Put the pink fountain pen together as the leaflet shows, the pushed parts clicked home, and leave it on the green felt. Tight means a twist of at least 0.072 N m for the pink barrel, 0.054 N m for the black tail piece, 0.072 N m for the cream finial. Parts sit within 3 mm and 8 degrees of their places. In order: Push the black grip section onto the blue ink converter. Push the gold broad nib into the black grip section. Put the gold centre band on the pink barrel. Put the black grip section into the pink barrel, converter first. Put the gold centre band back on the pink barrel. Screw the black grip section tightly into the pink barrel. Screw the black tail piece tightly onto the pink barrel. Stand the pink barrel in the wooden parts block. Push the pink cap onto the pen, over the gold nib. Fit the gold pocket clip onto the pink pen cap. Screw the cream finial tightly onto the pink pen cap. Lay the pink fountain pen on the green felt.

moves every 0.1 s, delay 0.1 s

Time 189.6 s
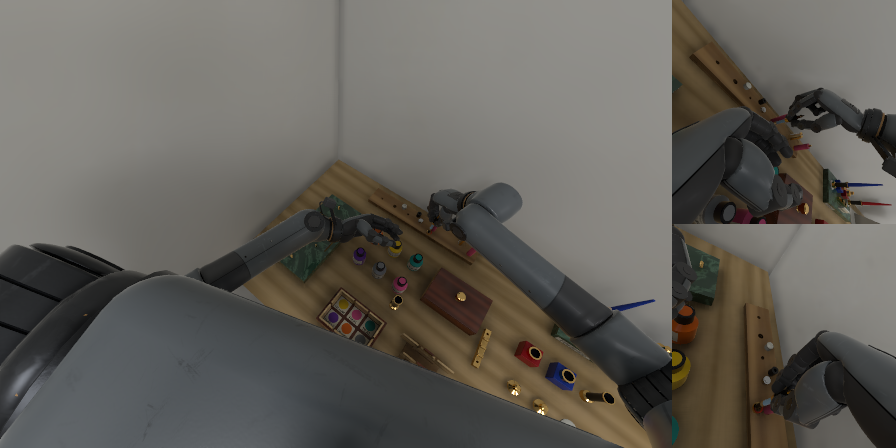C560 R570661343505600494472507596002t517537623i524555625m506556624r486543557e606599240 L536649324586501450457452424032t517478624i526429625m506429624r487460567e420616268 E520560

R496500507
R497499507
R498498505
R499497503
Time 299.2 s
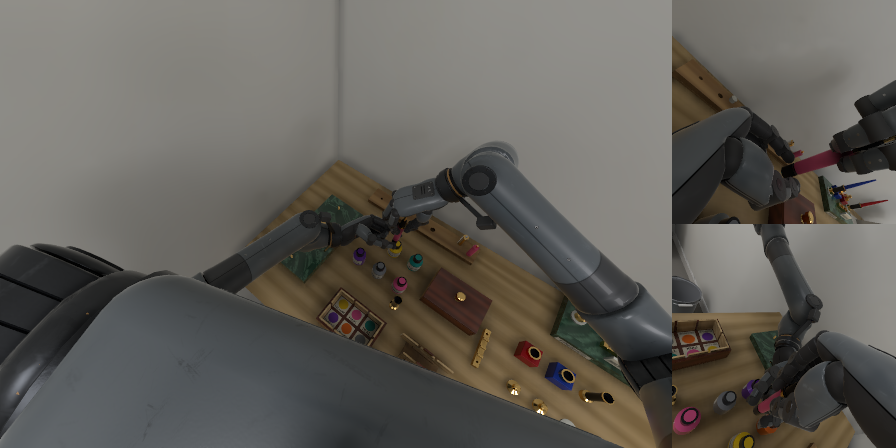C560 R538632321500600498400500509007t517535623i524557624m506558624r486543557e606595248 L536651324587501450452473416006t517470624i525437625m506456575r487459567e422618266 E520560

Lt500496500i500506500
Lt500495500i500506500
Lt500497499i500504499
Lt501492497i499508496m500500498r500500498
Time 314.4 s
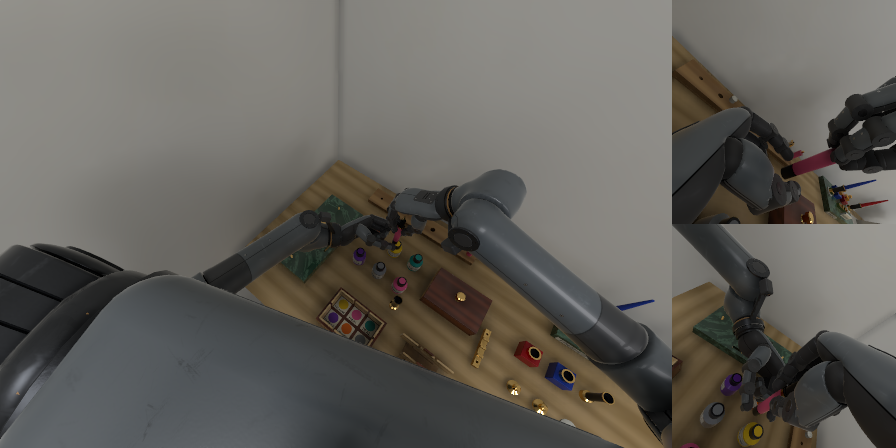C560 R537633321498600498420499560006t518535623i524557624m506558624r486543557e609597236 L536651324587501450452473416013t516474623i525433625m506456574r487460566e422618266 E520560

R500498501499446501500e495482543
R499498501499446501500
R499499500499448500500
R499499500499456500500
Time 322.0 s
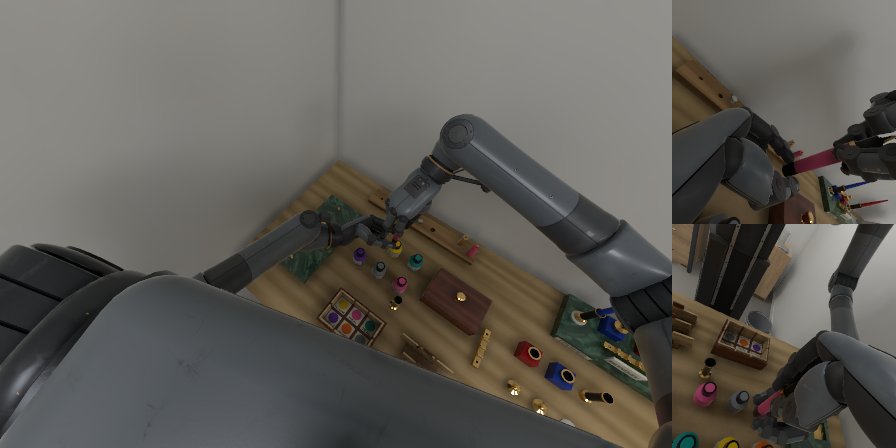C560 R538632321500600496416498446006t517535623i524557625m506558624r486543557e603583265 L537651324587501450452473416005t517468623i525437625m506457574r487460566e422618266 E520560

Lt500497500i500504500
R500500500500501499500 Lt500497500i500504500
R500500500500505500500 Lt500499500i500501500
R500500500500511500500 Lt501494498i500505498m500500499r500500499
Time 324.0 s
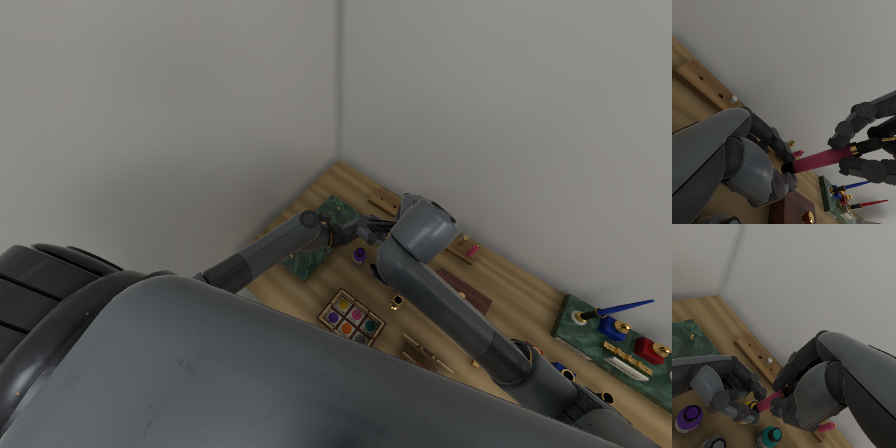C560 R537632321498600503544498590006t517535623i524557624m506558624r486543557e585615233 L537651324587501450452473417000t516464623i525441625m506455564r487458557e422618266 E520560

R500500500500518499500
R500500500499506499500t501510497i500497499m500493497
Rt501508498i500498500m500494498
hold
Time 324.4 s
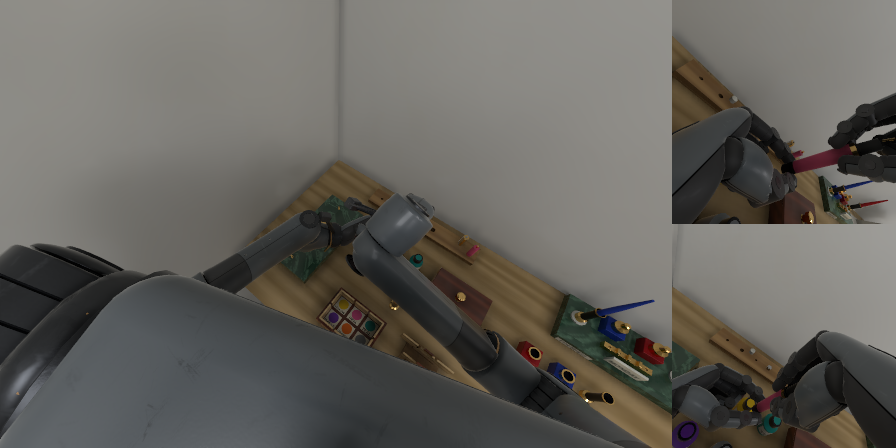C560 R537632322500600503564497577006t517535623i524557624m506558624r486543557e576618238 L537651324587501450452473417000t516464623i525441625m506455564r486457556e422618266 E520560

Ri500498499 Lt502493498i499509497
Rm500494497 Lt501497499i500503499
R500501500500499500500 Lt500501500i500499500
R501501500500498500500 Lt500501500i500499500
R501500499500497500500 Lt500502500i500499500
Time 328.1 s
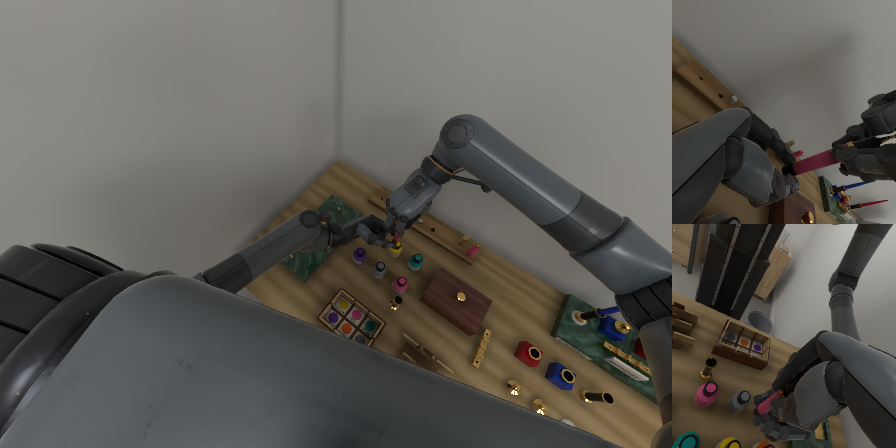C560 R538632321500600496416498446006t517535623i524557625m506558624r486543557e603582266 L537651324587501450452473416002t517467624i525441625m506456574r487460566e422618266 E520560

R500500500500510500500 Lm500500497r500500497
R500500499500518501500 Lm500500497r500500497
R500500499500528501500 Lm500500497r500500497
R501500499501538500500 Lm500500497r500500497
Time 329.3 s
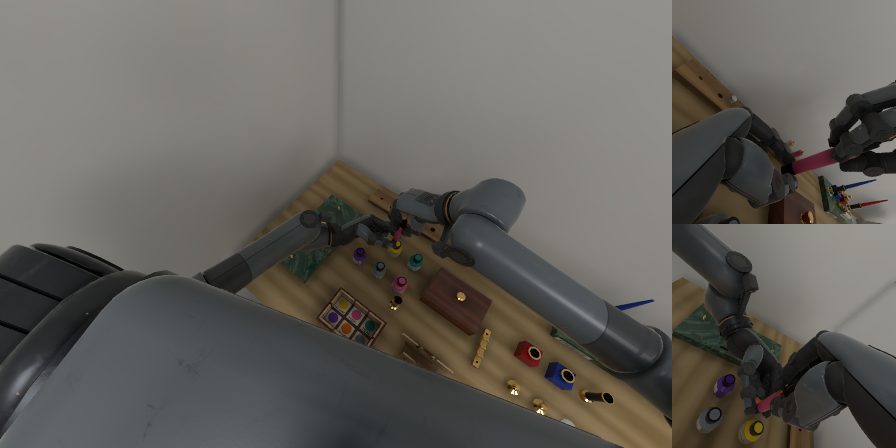C560 R537632321496600500446498584006t517535623i524557624m506558624r486543557e610596233 L536651324587501450452473417000t516465623i524442625m506456564r487458557e422618267 E520560

R498501500501551499500
R499501501500551499500
R499500501500549499500
R499500500500542499500e458518518
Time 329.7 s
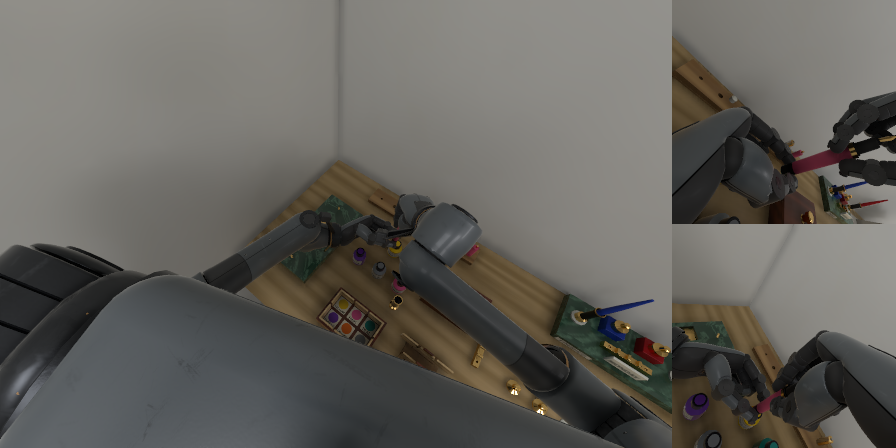C560 R537632321497600504519497598006t517535623i524557624m506558624r486543557e592612232 L536651324587501450452473417000t516465623i524442625m506455563r486457557e422618267 E520560

R499500500500532499500
R500500500500518499500
Rt501510497i500497499m500493497
Rt500508497i500498499m500494497
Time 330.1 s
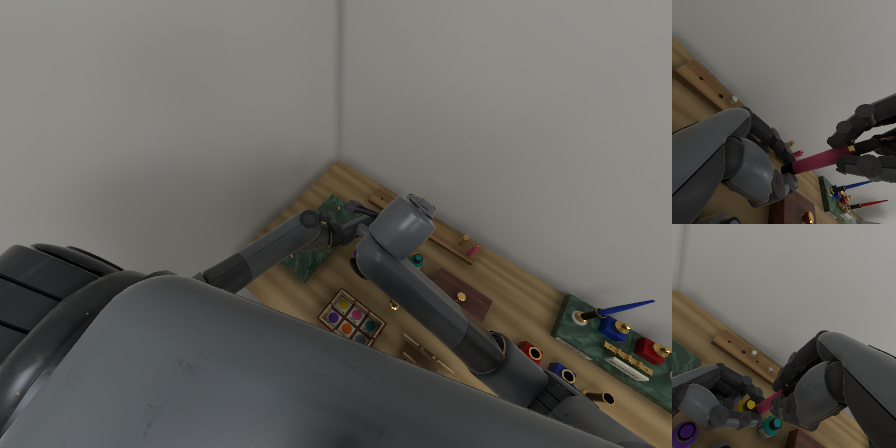C560 R537632321500600505563496578006t517535623i524557624m506558624r486543557e578617237 L537651324587501450452473417000t516465623i524442625m506455563r486457557e422618266 E520560

hold
Lt502492498i499510497
Lt501497499i500503499
Lt500501500i500499500
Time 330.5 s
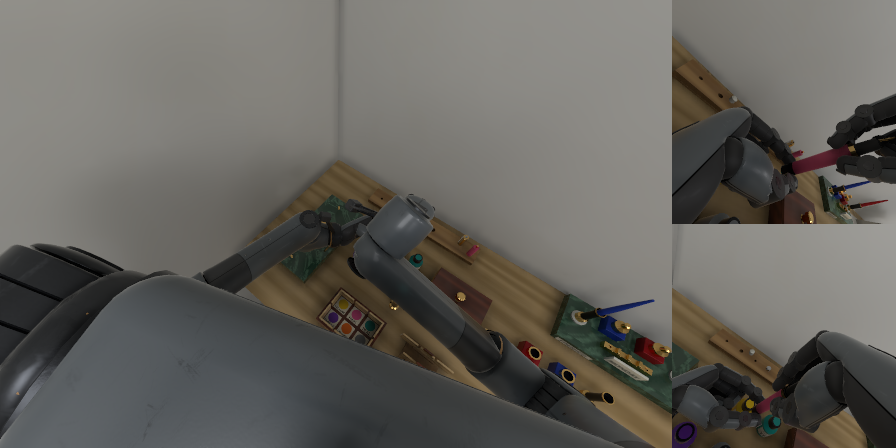C560 R537632322500600505563496578006t517535623i524557624m506558624r486543557e578618238 L537651324587501450452473417001t516466623i524442625m506455563r486457557e422618266 E520560

R500500500500499500500 Lt500501500i500499500
R500500500500496500500 Lt500502500i500498500
R500500500500490500500 Lt500502500i500498500
R500500499500481500500 Lt500506500i500494500m500500502r500501501
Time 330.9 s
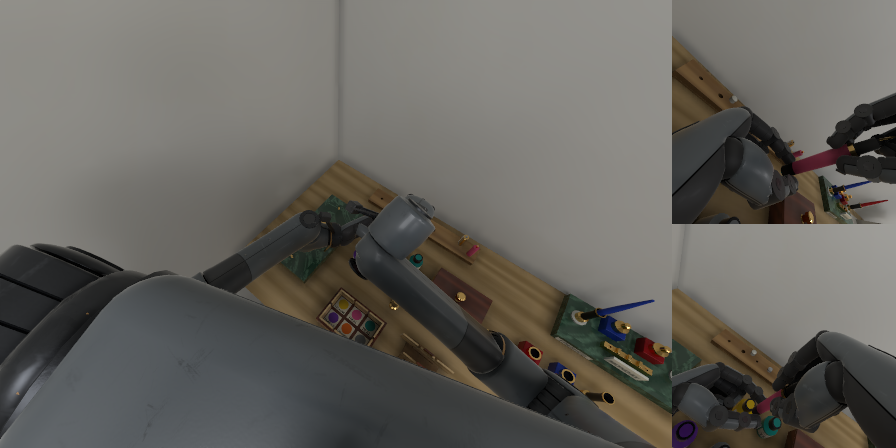C560 R537632322500600505559496580006t517535623i524557624m506558624r486543557e579617237 L537651324587501450452473417004t516468623i525440625m506455563r486457557e422618266 E520560

R501500499499466500500e537486487 Lm500500506r500501505
R502500499499454500500 Lt501505500m500502507
R502499500500448500500t501510497i500496499m500493497 Li500498500m500501508r500501505
R501499500500447500500t501511497e548463494 Lr500501505
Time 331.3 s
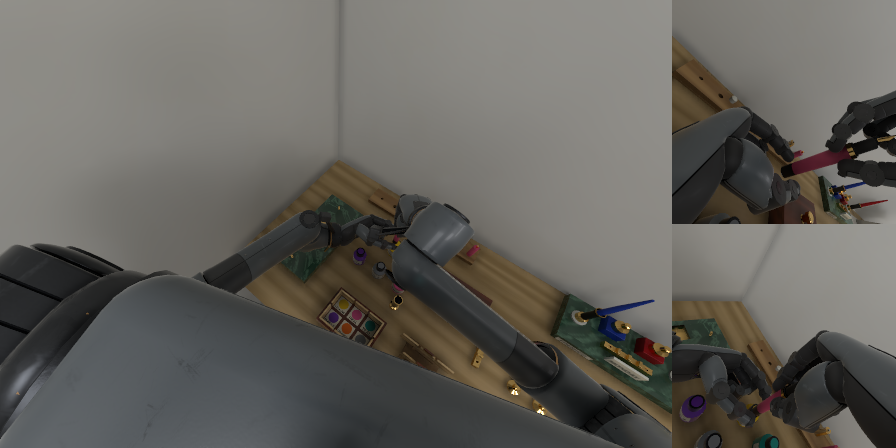C560 R537633321498600503508497600006t517535623i524557624m506558624r486543557e593612233 L536651324587501450452473416011t516473623i525434625m506457569r487458561e422618266 E520560

R501499500500447501500t501512497m500492497 Lm500499504r500501505
R501498501500446501500m500492496
R502498501500446501500i500495498 Lm500500502
R502498502499447500500t501511496e515464533
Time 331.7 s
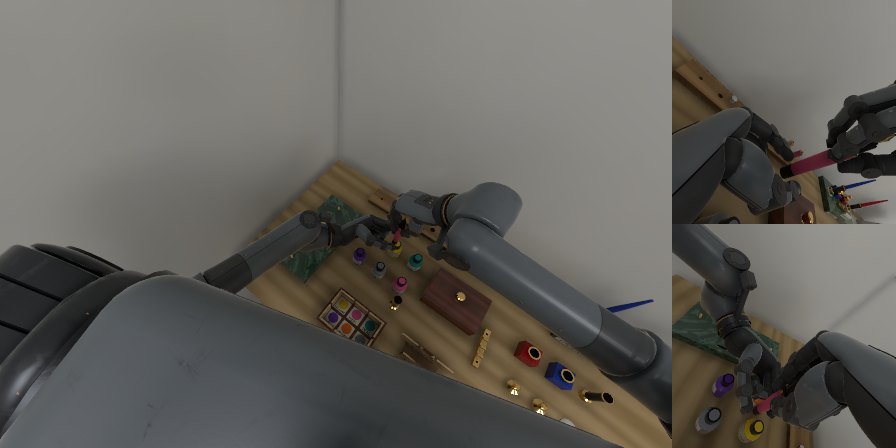C560 R537633321497600500433498574006t517535623i524557624m506558624r486543557e611594234 L536651324587501450452473416013t517474623i525434625m506456574r487459566e422618266 E520560

R501498502499447500500
R499498502499447501500
R499498501499447501500
R499498501499448500500
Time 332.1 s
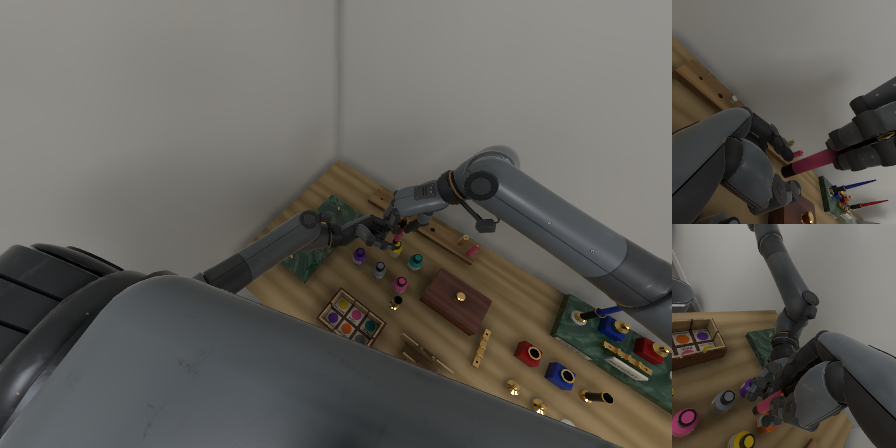C560 R538633321498600498400498504006t517535623i524557624m506558624r486543557e614582250 L536651324587501450452473416012t517474623i525434625m506457575r487459567e422618266 E520560

R499498501499456500500
R499499500499467500500
R499499499499481500500
hold
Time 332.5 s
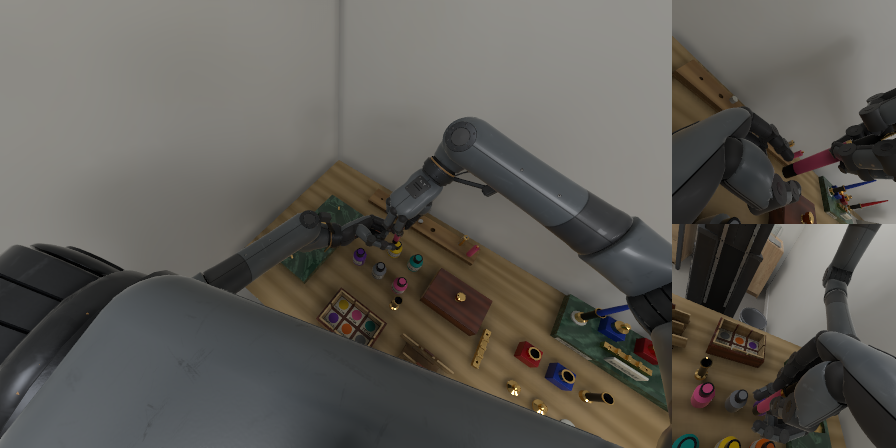C560 R538633321499600496415497448006t517535623i524557624m506558624r486543557e605580265 L537651324587501450452473416012t517474623i525434625m506457575r487459567e422618266 E520560

Rt500510497i500497499m500493497
Rt500508498i500498500m500494498
hold
hold
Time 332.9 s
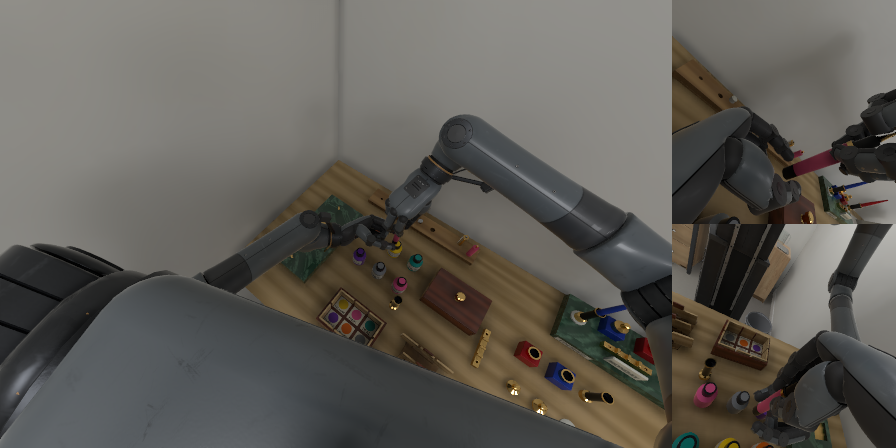C560 R538633321499600495416497446006t517535623i524557625m506558624r486543557e604580267 L536651324587501450452473416012t517474623i525434625m506457575r487459567e422618266 E520560

R500500500501500500500t500510497i500496499m500493497 Lt500498501i500504500
R501500500503500500500t501513496i500494498m500492496 Lt500496501i499506500
Rm500491495 Lt500496500
Rt501513495 Lt500494500i499507500
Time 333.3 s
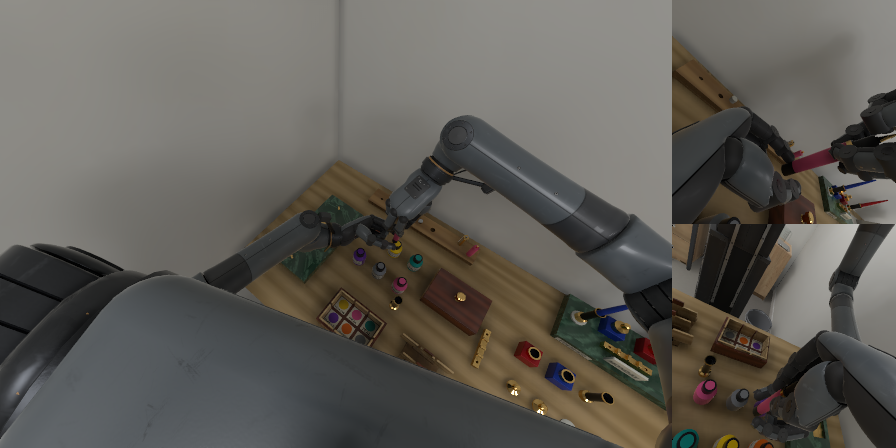C560 R538633322499600498416498446006t517535623i524557625m506558624r486543557e605580266 L537651324587501450452473417008t517472624i525438625m506457575r487459567e422618266 E520560

Lt500494500i499507500
Lt500495500i499507500
Lt500499500i500504499
Lt501492497i499510496m500500499r500500499
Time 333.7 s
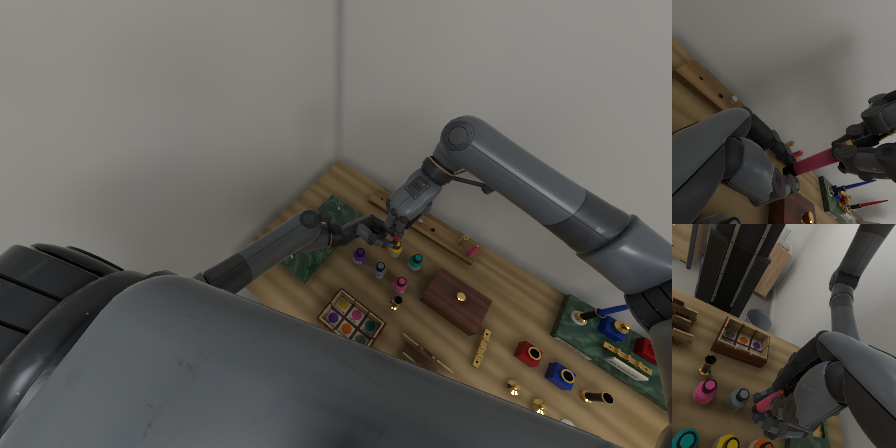C560 R538633321499600498416498446005t517535623i524557625m506558624r486543557e605580266 L537651324587501450452473416002t517468624i524442626m506457575r487459567e422618266 E520560

Lt502484494i499517492m500500497r500500497
R500500499500501500500 Lt502478491i498522489
R500500500500505500500 Li498521490m500500497r500500497
R500500500500510500500 Li498521490m500500497r500500497
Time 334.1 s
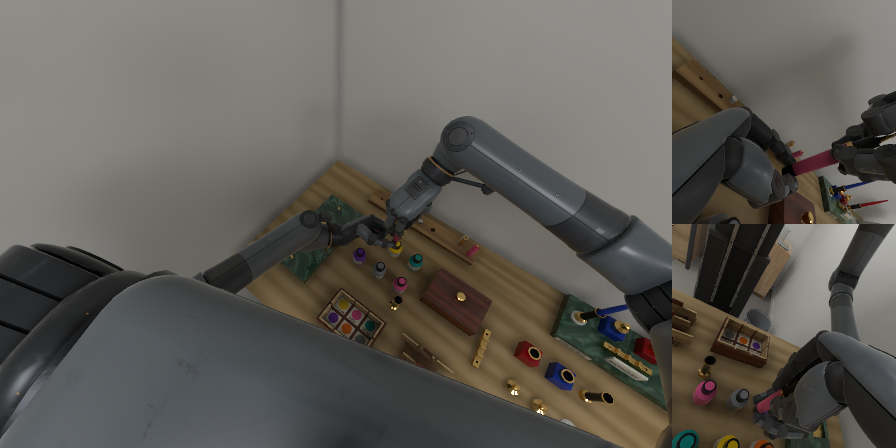C560 R538633321499600498415498447005t517535623i524557625m506558624r486543557e605580266 L537651324587501450452473417000t515466623i524444625m506456572r487459564e422618266 E520560

R500499500500519500500 Lt504480493m500500497
R501499499501528500500 Li498522490m500500497r500500497
R501500499501539501500t501515495i500494497m500490495
R501500499501548501500t501517494i499493497m500489495 Lt505480493m500500497r500500497
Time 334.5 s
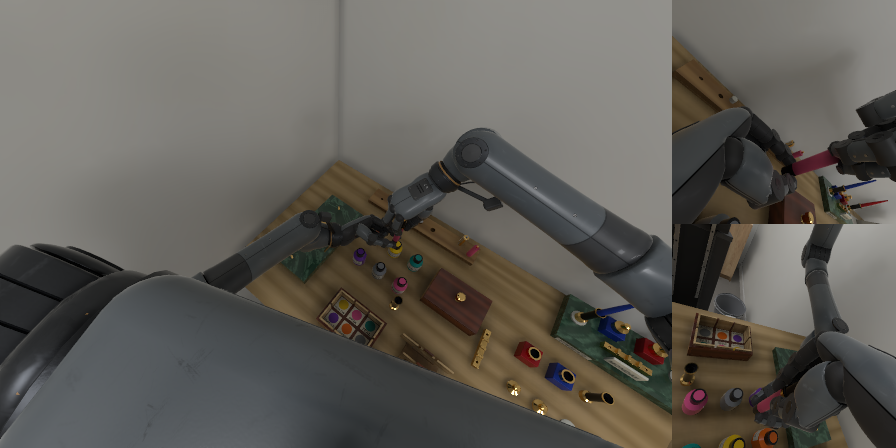C560 R538633321499600499402499479005t517535623i524557625m506558624r486543557e609581259 L537651324587501450452472417000t515466623i524443625m506456569r487459561e422618266 E520560

R500500499501552500500t501519493i499492497m500488494
R499500499501553500500
R498500499501553501500e499522464 Lm500500497r500499498
R498500499501551501500
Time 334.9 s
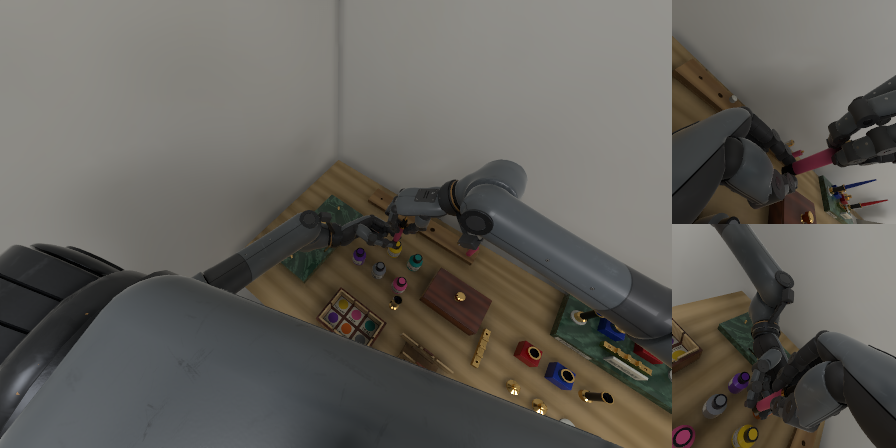C560 R538633321499600500416499554005t517536623i524556624m506558624r486543557e616584243 L537651324587501450452472417000t516466623i524443625m506456566r487459558e422618267 E520560

R498500500501543501500
R498500500501533500500 Lm500499499r500499499
R499500500501519500500
hold
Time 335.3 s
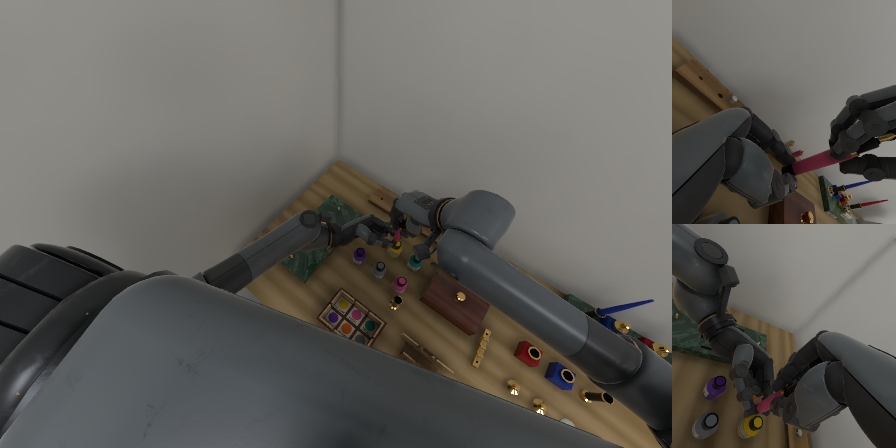C560 R537633321498600502459497591005t517536623i524556624m506558624r486543557e610597233 L537651324587501450452473417000t516466623i524443625m506456564r487458557e422618267 E520560

Rt501515495i500494498m500490495
Rt501512496i500496498m500491495
R500500500500501499500
R500500500500507499500
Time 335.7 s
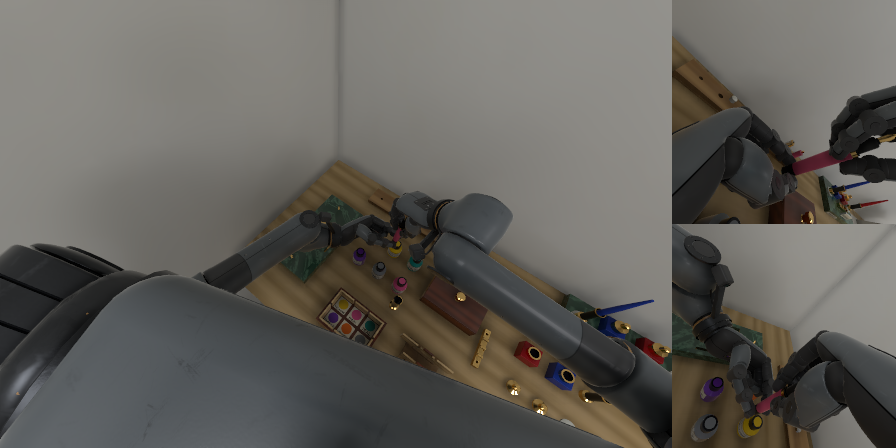C560 R537633321498600503462497592005t517535623i524556624m506558624r486543557e608598232 L536651324587501450452473417000t516466623i524443625m506455564r486458556e422618266 E520560

R500500500500514500500m500491496
R499500500500517500500
R499500500500516500500
R500500500500510500500
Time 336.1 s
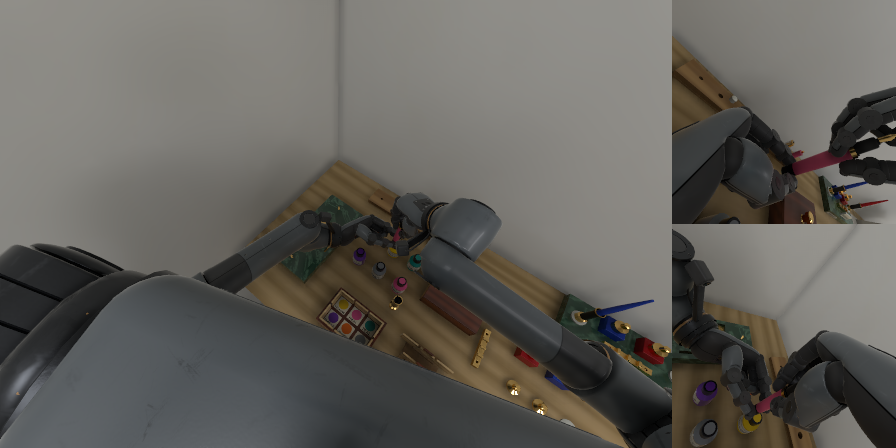C560 R537633321499600503481497598006t517535623i524557624m506558624r486543557e604603232 L537651324587501450452473417000t516466623i524443625m506455564r486458556e422618266 E520560

hold
hold
R500500500500507500500
R499500500500514500500
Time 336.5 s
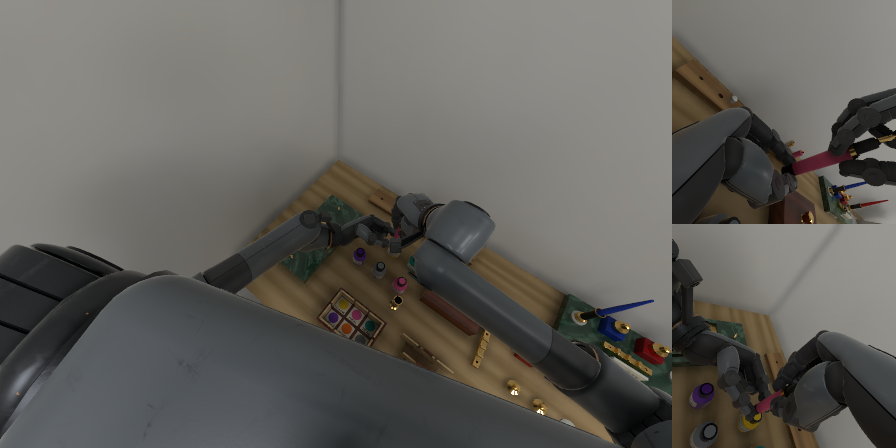C560 R537633321499600503488497599005t517535623i524557624m506558624r486543557e602605232 L536651324587501450452473417000t516466623i524443625m506455564r486458556e422618266 E520560

R499500500500517500500
R499500500500516500500
R499500500500510500500
hold
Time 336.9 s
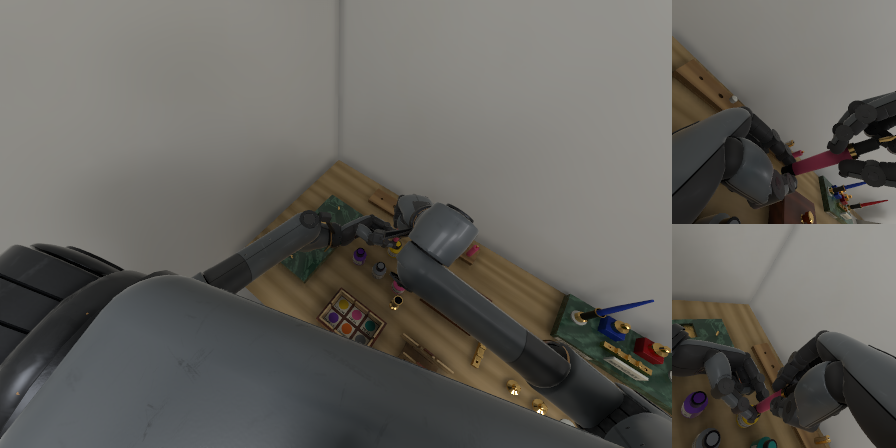C560 R537633321499600503512497599005t517535623i524557624m506558624r486543557e596609233 L537651324587501450452473417000t516465623i524443625m506455564r486458556e422618266 E520560

Lt506481493i498523489
hold
R500500500500501500500
R500500500500507500500
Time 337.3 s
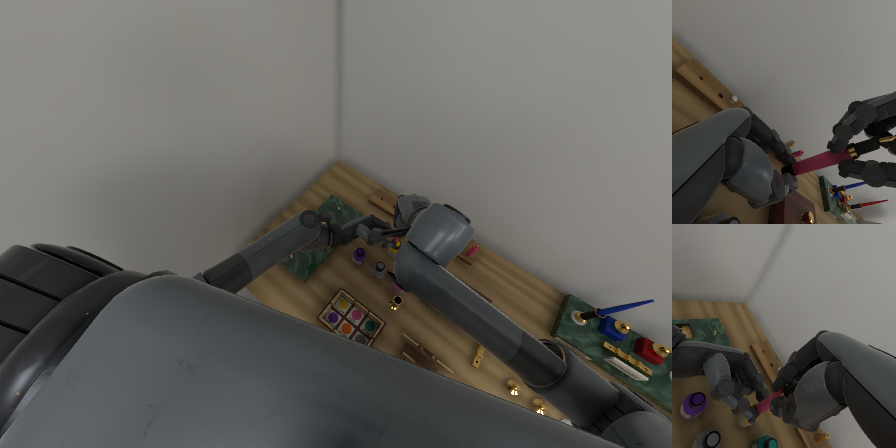C560 R537633321500600503513497599005t517535623i524557624m506558624r486543557e595610233 L536651324587501450452473417000t516466623i524443625m506455564r486458556e422618266 E520560

R500500500500513500500
R500500500500516500500
R499500500500516500500
R499500500500510500500
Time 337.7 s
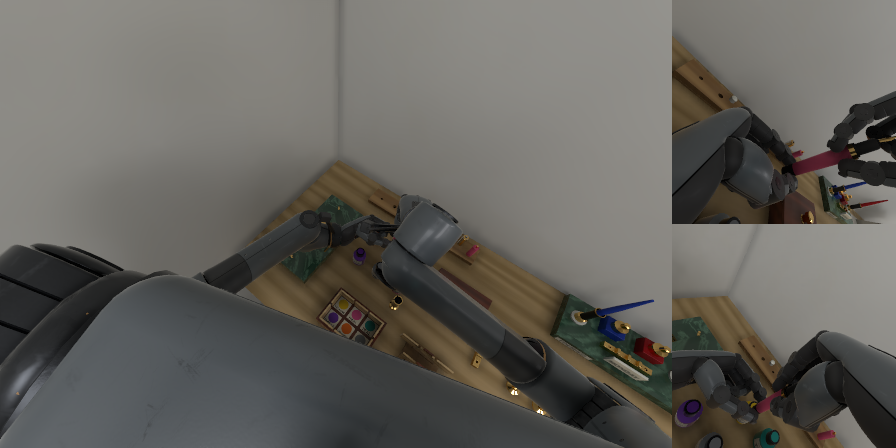C560 R537633321500600503532497595005t517535623i524557624m506558624r486543557e590613235 L537651324587501450452473417000t516466623i524443625m506455564r486458556e422618266 E520560

hold
hold
R500500500500507499500e495502505
R500500500500515500500
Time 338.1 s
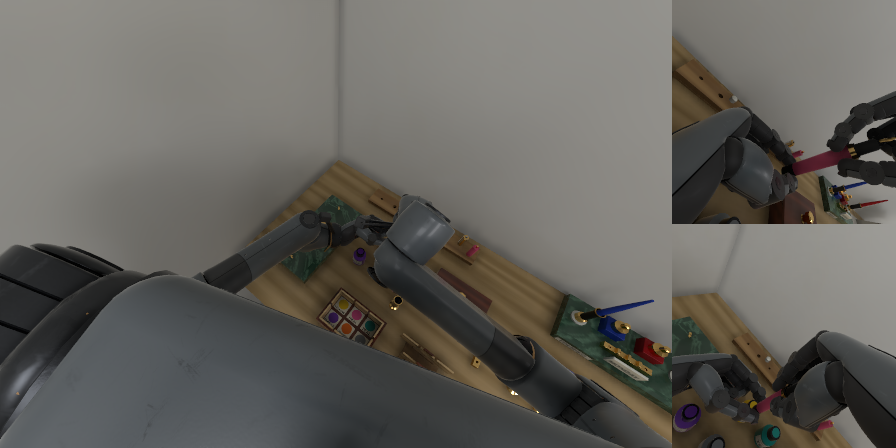C560 R537633321500600503539497592005t517535623i524557624m506558624r486543557e587614236 L536651324587501450452473417000t516466623i524443625m506455564r486458556e422618266 E520560

R499500501500517500500
R499500501500516500500
R500500500500510500500
hold
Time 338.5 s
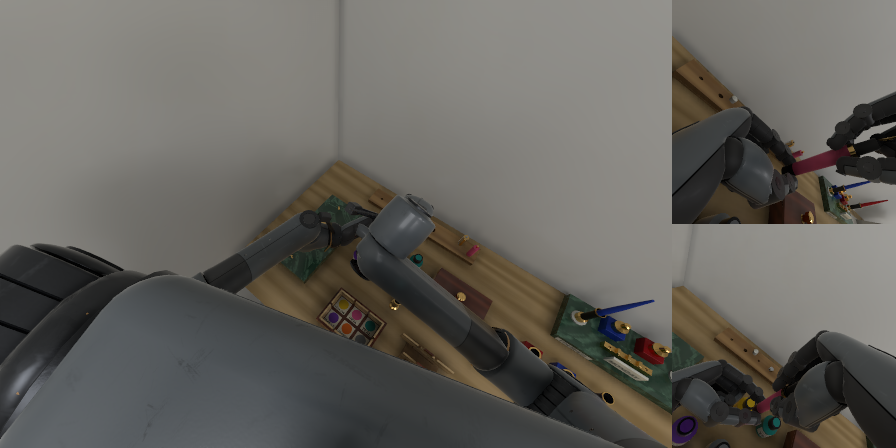C560 R537633321501600503560497580005t517535623i524557624m506558624r486543557e581616239 L537651324587501450452473417000t516466623i524443625m506455564r486458556e422618266 E520560

hold
hold
Lt505485495i499518492
Lt502495499i500506498
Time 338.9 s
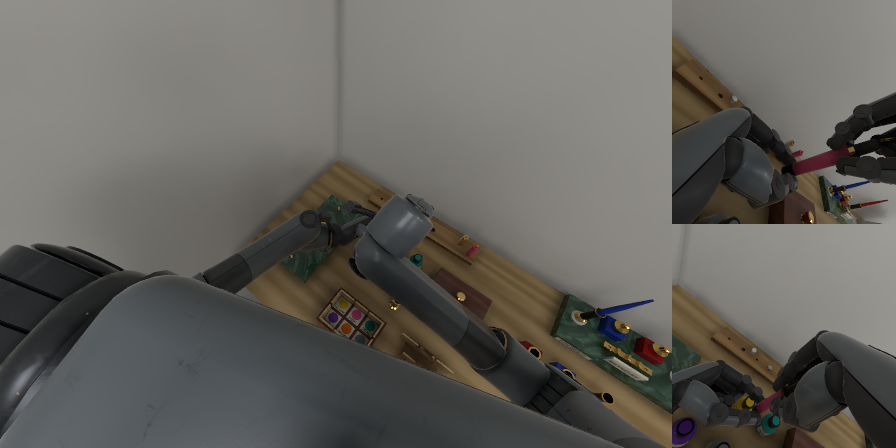C560 R537633321501600503561497580005t517535623i524557624m506558624r486543557e580616239 L536651324587501450452473417000t516466623i524443625m506455564r486458556e422618266 E520560

R500500500500499500500 Lt500501500i500499500
R500500500500496500500 Lt500501500i500499500
R500500499500490500500 Lt500502500i500498500
R501500499500481500500e523492493 Lt500502500i500498500
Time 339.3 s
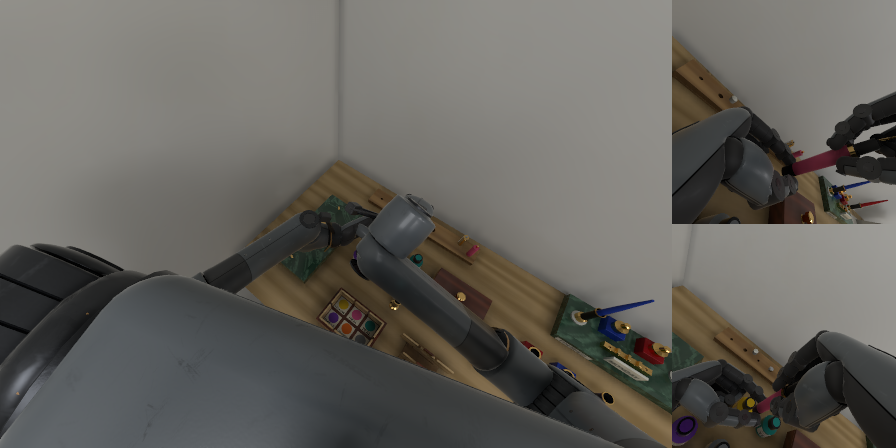C560 R537633321501600503557497582006t517535623i524557624m506558624r486543557e581616239 L537651324587501450452473417003t516468623i525441626m506455564r486458556e422618266 E520560

R501500499500467500500 Lt501506500i501493500m500500502r500501502
R501500500500456500500t501514495i500496499m500490494 Lt501508500i501492499m500501506r500501505
R502500499500451500500t502516495i500495499m500489494e547470486 Lt501505500m500500506r500501505
R502499499500449500500t502518493i499494498m500488493 Lt500501500m500500506r500501505
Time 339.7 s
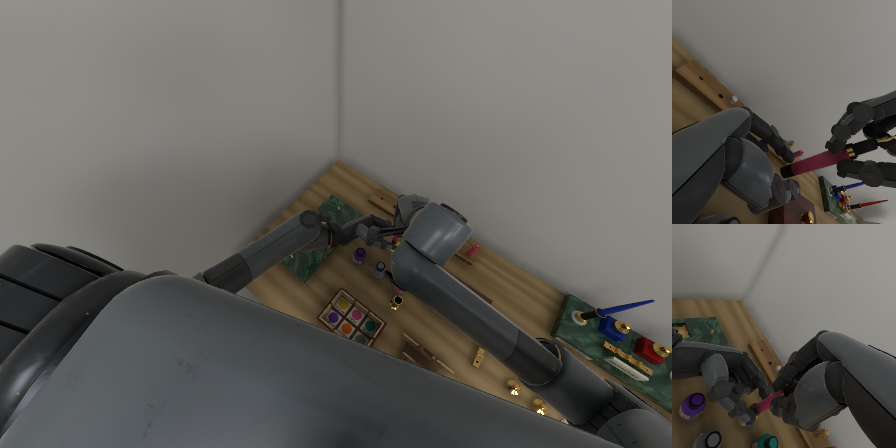C560 R537633321500600502507498600006t517535623i524557624m506558624r486543557e594610234 L536651324587501450452473416012t516474623i525435625m506456567r487459559e422618266 E520560

R501498500500449500500i499493497 Li500499500m500500506r500501505
R501498501500449501500i499492497m500487493 Lr500501505
R501499501500449501500
R502498502500451501500
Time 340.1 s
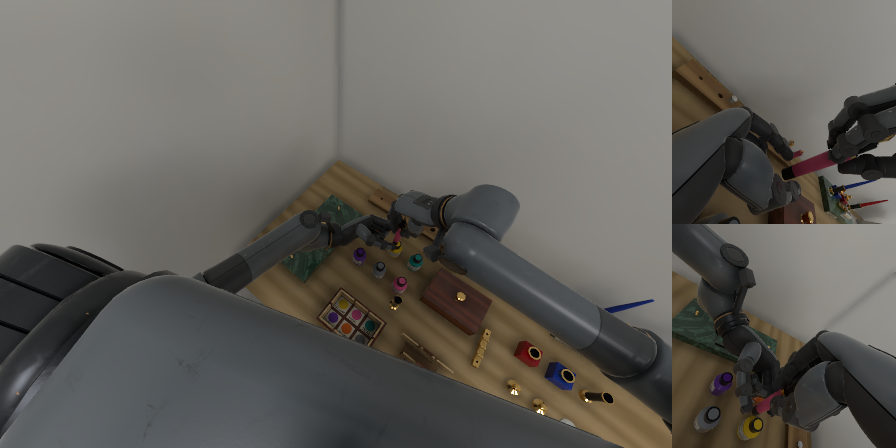C560 R538633321499600501435498576005t518536622i524557624m506558624r486543557e612594235 L536651324587501450452473416013t516474623i525433625m506456574r487460565e422618266 E520560

R502498502500459500500 Lm500500501
R500498501500468500500
R499499500499481501500
hold
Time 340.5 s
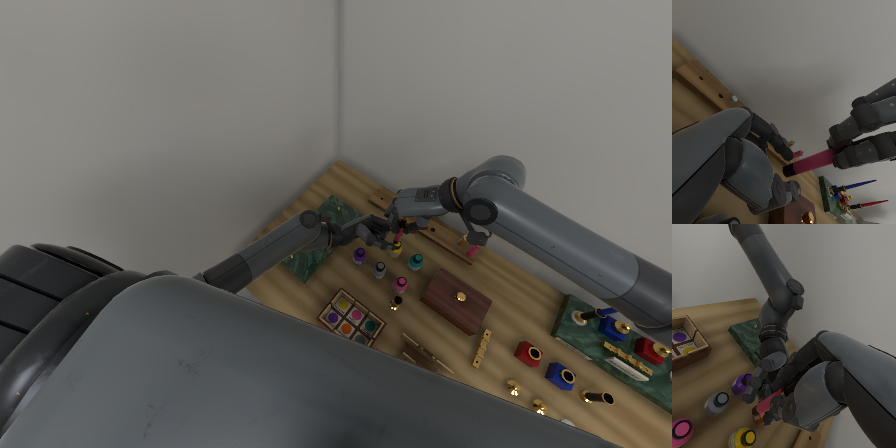C560 R538633321498600501405498530005t518536622i524557624m506558624r486543557e617581245 L537651324587501450452473416013t516474623i525433625m506456575r487460566e422618266 E520560

Rt500515495i500494498m500489494
Rt500512496i500496499m500490495
hold
hold
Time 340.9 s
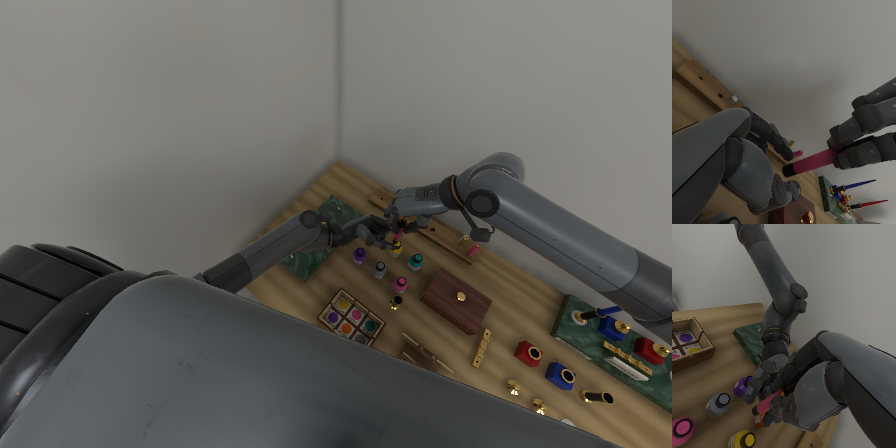C560 R538633321497600500404497528005t517536623i524557624m506558624r486543557e616580247 L536651324587501450452473416013t516474623i525433625m506456575r487460566e422618266 E520560

R499500499501500500500i500495498 Lt501498500i500502500
R499499499501500501500t500514495i500494498 Lt500496500i499504500
hold
Lt500497500i500505500
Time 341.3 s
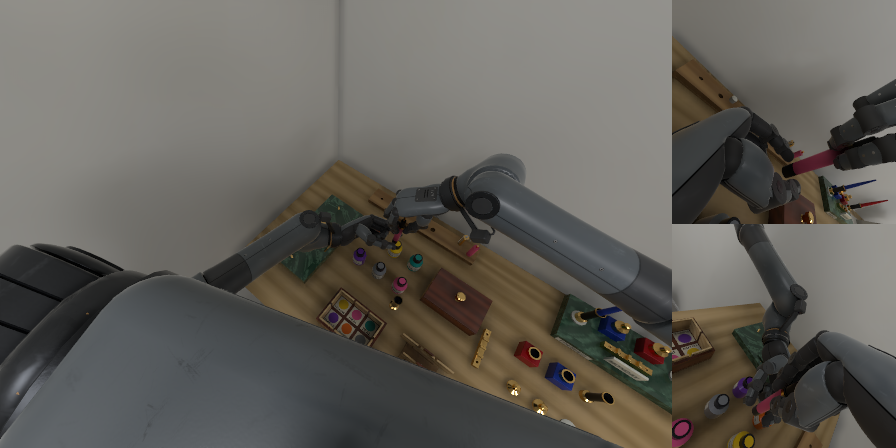C560 R538633321496600501404496528005t517536623i524557624m506558624r486543557e616581246 L537651324587501450452473416009t517471623i525435625m506456575r487460566e422618266 E520560

R500500500 Lt500497500i499505500
Lt500497500
Lt500497500i499505500
Lt500497500i499505500
